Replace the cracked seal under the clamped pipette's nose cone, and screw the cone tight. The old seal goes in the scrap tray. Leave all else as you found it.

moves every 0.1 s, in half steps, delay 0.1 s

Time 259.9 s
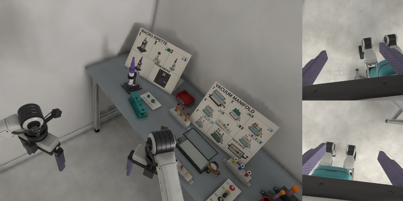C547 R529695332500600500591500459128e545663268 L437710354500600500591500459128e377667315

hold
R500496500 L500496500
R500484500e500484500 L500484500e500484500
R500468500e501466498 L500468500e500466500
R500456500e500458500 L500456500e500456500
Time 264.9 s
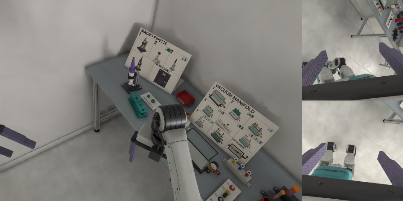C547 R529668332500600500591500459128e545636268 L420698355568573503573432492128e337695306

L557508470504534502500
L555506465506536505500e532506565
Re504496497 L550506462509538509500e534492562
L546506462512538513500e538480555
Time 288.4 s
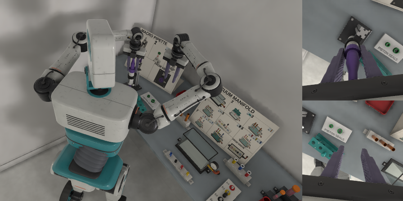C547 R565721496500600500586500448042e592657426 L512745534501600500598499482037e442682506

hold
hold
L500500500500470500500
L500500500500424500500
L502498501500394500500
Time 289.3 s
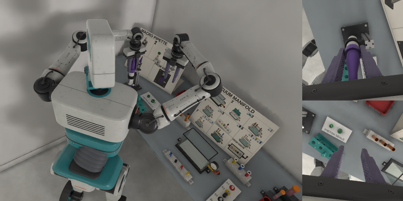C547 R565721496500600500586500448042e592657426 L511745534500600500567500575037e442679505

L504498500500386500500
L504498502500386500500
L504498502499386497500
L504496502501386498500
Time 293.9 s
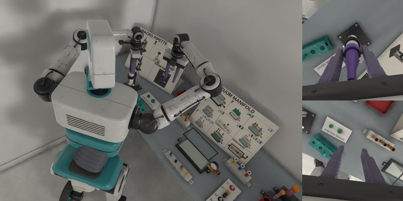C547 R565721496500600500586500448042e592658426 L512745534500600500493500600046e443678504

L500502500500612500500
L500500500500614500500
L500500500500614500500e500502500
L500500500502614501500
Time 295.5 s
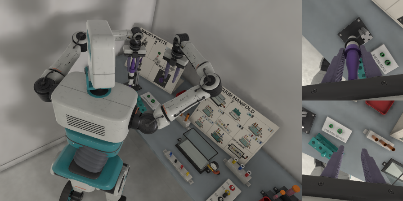C547 R565721496500600500586500448042e592658426 L512745534500600500597500526037e442682506

L503498499498386499500
L503498499499386497500e501488498
L503498499501386498500
L504498500500386500500
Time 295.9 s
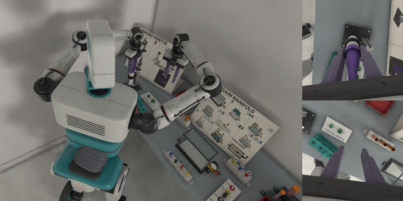C547 R565720496500600500586500448042e592658426 L511745534500600500544500590037e442680505

L504498500499386497500
L504498502501386498500e501482494
L504496502501386498500
L505496503501386498500
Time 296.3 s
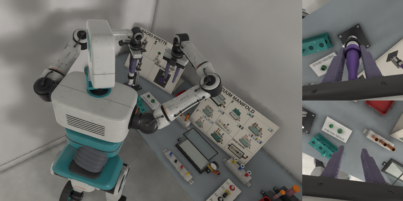C547 R565720496500600500586500448042e592657426 L511745534500600500460500592037e443677504

L505496503501386498500
L503496504501386498500
L503496504501386498500
L503496504501386498500
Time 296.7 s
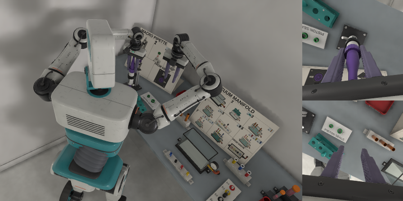C547 R565721496500600500586500448042e592657426 L512745534500600500404500529037e443675503

L503496504501386498500
L503494504501386498500e508480488
L502494505500386500500
L500494504502386501500
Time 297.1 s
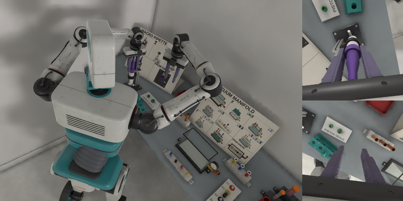C547 R565721496500600500586500448042e592658426 L512745534500600499416500446037e444672501

L500494504502386501500
L500494504500390500500
L499494502502428501500
L499498502502474501500
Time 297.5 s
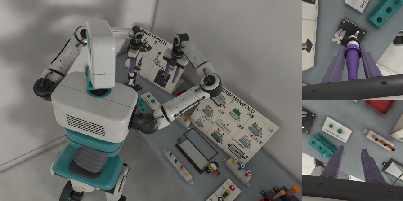C547 R565720496500600500586500448042e592658426 L512744534500600500481500402037e446669499

hold
hold
L500484500
R496500503500498500500 L501464498
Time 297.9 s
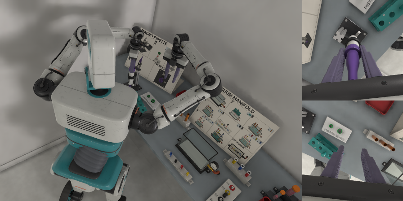C547 R565721496500600500586500448042e592658426 L512744534500600500485500401037e446668498

R476504517500496500500 L501444498
R452508534500492500500 L496434500
R431510548500488500500 L479436512
R420512556500486500500e448486568 L460446522
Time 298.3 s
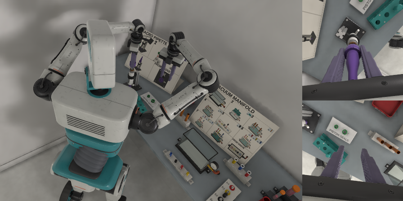C547 R558722501500600500588500452042e589657431 L511731534500600501485501401037e446664496

R417514559500486500500e441488569 L438468534
R417514559501486498500 L423488542
R414514560502484501500 L417498546
R414512560502484501500 L416500547
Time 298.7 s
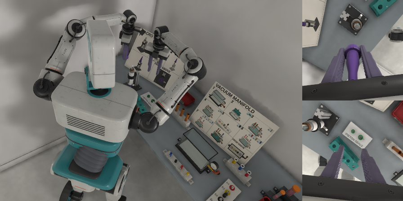C547 R540725514501600499593499462042e577655446 L497725542500600500485500401037e437661498

R417512559502486501500e429512561 L417500546
R420514556502488501500e426514555 L420500545
R430514550502492501500 L432498538
R442514540502494501500 L450498529
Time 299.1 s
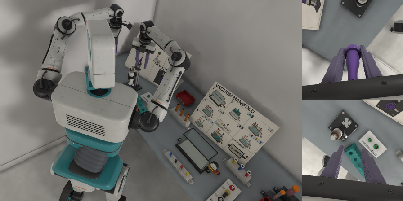C547 R522728527500600499596499472042e561658461 L479725552501600500485500401037e425661501

R454514535 L474498516
R461514530 L491500504
R476510517
hold
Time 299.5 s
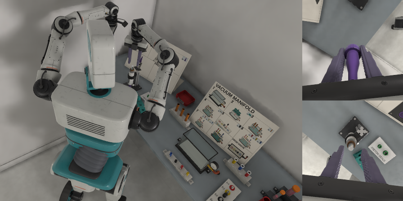C547 R512731534500600499597500474042e550663468 L474725555500600500485500401037e421662502

hold
hold
R500518500
R502534501
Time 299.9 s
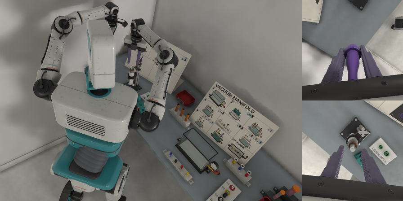C547 R512731534500600500596500474042e549664469 L474725555500600500485500401037e421662502

R502540501
R503536499
R501534498
R500532500
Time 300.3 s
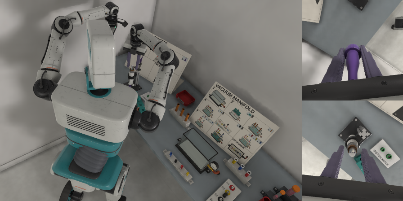C547 R512740534500600500596500474042e551666470 L474725555500600500485500401037e421662502

R499520502e497500501
R500506500e496494498
Re501496498
R500498500500500500494
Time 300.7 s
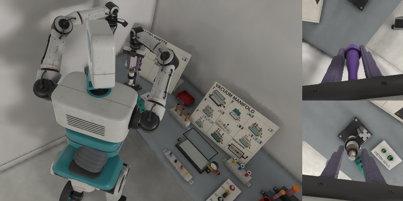C547 R512743534500600500597500474042e551667470 L474725555500600500485500401037e421662502

R500500500
hold
R500500500500500500494
hold
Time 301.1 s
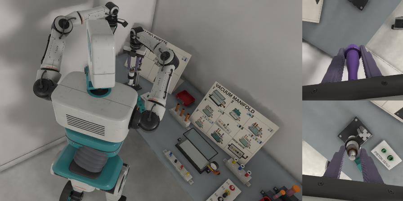C547 R512743534500600500596500474030e551667470 L474725555500600500485500401037e421662502

R500500500500500500494
hold
R500500500500500500494
hold
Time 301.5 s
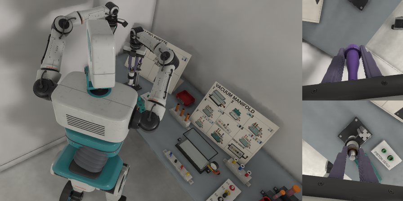C547 R512743534500600500596500474024e551667470 L474725555500600500485500401037e421662502

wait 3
R500486500
R500470500
R500452500
R506446496
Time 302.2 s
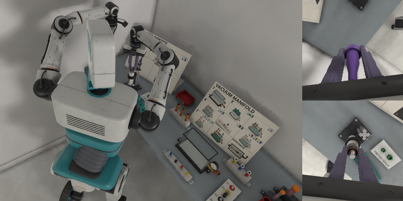C547 R512740534500600500596500474024e551666470 L474725555500600500485500401037e421662502

R539462493500504500500
R577484489500508500500
R601508486500512500500e569494470
R609524483500516500500e571500466
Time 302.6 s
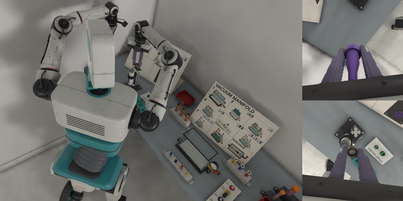C547 R520732533500600500596500471024e556663466 L474725555500600500485500401037e421662502

R610534481500518500500e571508466
R610538481498518499500e565514468
R609540483498520499500e560516470
R609544483498522499500e562528470
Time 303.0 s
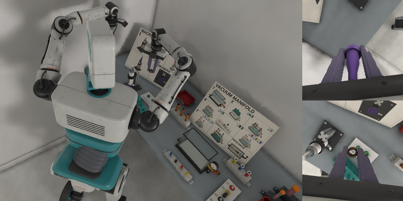C547 R547740528500600500590500457024e575665457 L474725555500600500485500401037e421662502

R608544485500522500500e562538470
R608544485501520498500
R608544485501520498500e550542471
R607546482500520500500e545544473
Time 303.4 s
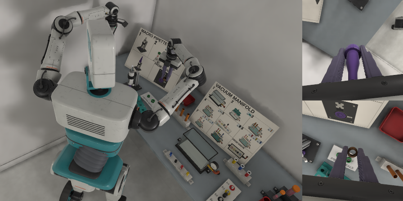C547 R568748525500600500583500445024e584671452 L474725555500600500485500401037e421662502

R607550482500520500500 Le504496497
R604550485501518498500
R601550486501516498500
R595552485499514497500e521548488
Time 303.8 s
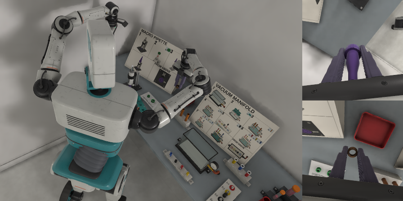C547 R592759521499600500574501433024e593680447 L474725555500600500485500401037e421661501

R573550487499510497500
R548542493501508498500
R523522498
L500500500
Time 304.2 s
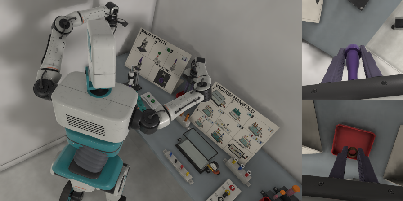C547 R608770518500600500568500427024e596688446 L474725555500600500485500401037e421661501

hold
hold
R498516499
R496534498499500502500
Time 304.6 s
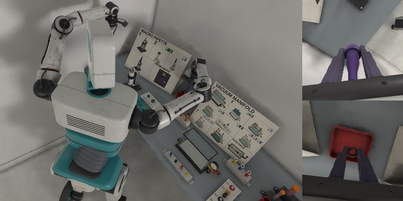C547 R609770518500600500568500427024e596689445 L474725555500600500485500401037e422661501

R496540498
R499536502
R499534502
R500530500500500500514
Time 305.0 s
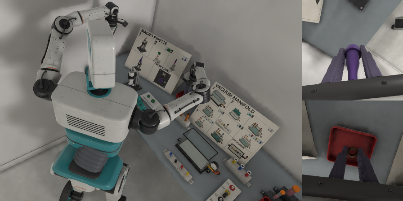C547 R608778518500600500568500427024e596693447 L474725555500600500485500401037e422661501

R500518500501500498513
hold
hold
hold
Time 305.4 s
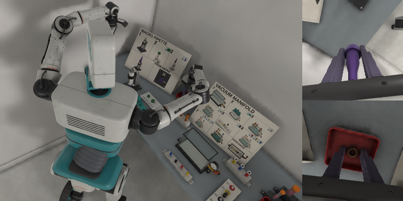C547 R608782518500600500568500427037e596694447 L474725555500600500485500401037e422661501

hold
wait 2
R500472500
R496442498499502502500
R474432494499516502500
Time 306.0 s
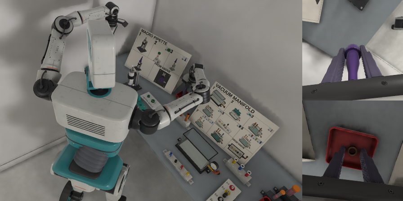C547 R608778518500600500568500426037e596693446 L474725555500600500485500401037e422661501

R445442488500534500500
R419458482500550500500e504458478
R402476478500560500500e500462487
R395490477499568502500e496470494
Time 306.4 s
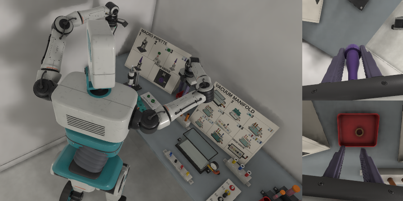C547 R592766515501600500538500408037e597683441 L474725555500600500485500401037e422661501

R395500477499574502500e496484500
R394506476499576502500e495496506
R393510478499572502500
R396516480499566502500
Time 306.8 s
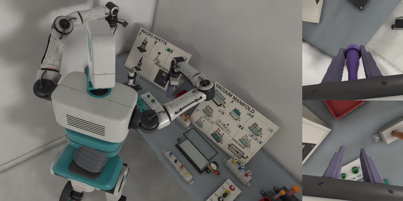C547 R571767510501600500491500400037e597681441 L474725555500600500485500401037e422661501

R405522480499556502500
R429530485501540503500
R456532489501524503500
R480520495499512502500
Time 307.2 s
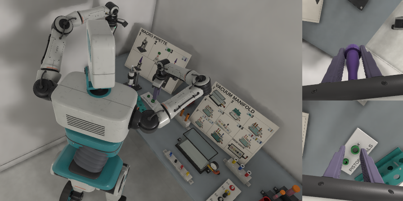C547 R553772507500600500456500410037e592679447 L474725555500600500485500401037e422661501

hold
R500500500
hold
R500502500
R500516500
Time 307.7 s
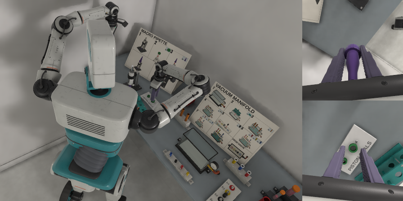C547 R552774506500600500453500412037e592680448 L474725555500600500485500401037e422661501

R498530499
R498534499
R500530500
R501518498
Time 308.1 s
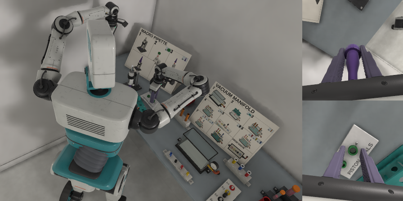C547 R552780506500600500453500412037e592682449 L474725555500600500485500401037e422661501

hold
hold
R499498502500500500494
hold
hold
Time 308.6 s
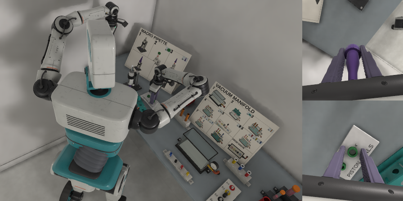C547 R552781506500600500453500412037e592683450 L474725555500600500485500401037e422661501

hold
hold
R500500500500500500494
hold
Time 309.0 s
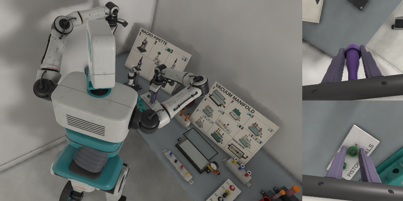C547 R552781506500600500453500412031e591683450 L474725555500600500485500401037e422661501

R500500500500500500494
hold
R500500500500500500494
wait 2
R500482500e501486494
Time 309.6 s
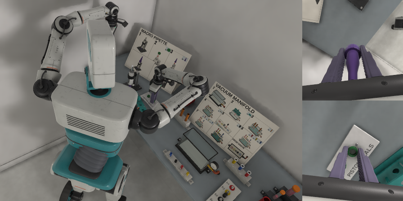C547 R552781506500600500453500412023e591683450 L474725555500600500485500401037e422661501

R499458502500496500500e501476489
R492430507500480500500e496468491
R481412515500458500500
R469404527500438500500
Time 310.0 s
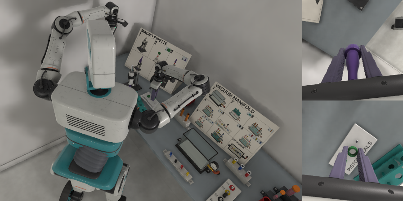C547 R551773507499600500459500409023e591679448 L474725555500600500485500401037e422661501

R456406534499426497500
R450416538499420497500
R447426539500418500500
R447432539500418500500e454484535
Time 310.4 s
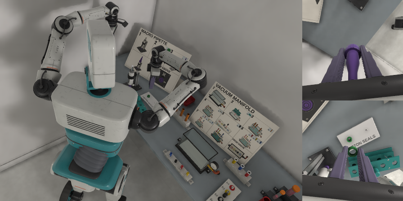C547 R542752514500600500511500401023e585673453 L474725555500600500485500401037e422661501

R444436541500418500500e446482536
R438438543500418500500e437486540
R433440545502418501500
R425446547502422501500
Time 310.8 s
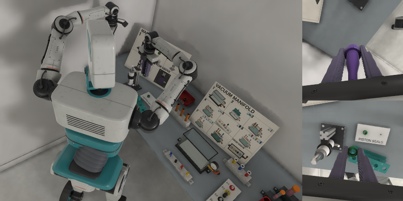C547 R530738523500600500567500426023e573670461 L474725555500600500485500401037e422661501

R422458548501430498500
R438488539501450498500
R462512523502470501500
R485514513502486501500
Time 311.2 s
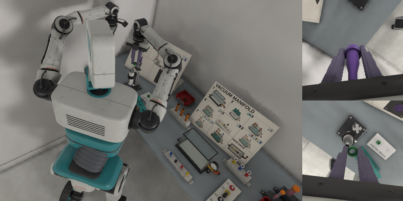C547 R514729532500600499595499468023e555671470 L474725555500600500485500401037e422661501

hold
hold
R501500498502500501500
hold
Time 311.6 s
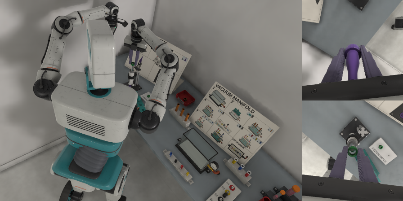C547 R512731534500600500596500474023e553672472 L474725555500600500485500401037e422661501

hold
R497504501
R497508501498500499500
R500514500
